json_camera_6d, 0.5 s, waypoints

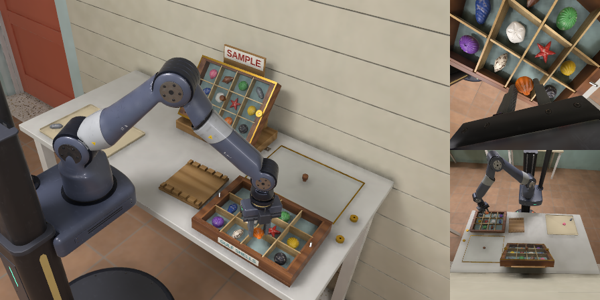R 100 242 1259, -3 79 61, 98 -10 18, 36. Base. Camera 1840, 3 -79 -61
{"arm": {"position": [0.100, 0.242, 1.259], "rotation": [-0.203, -0.602, 0.772, 0.979, -0.102, 0.178], "gripper": 0.036}, "base": [0.000, 0.000, 0.000]}

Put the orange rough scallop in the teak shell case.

{"arm": {"position": [0.105, 0.256, 1.263], "rotation": [-0.199, -0.603, 0.772, 0.979, -0.097, 0.177], "gripper": 0.032}, "base": [0.000, 0.000, 0.000]}
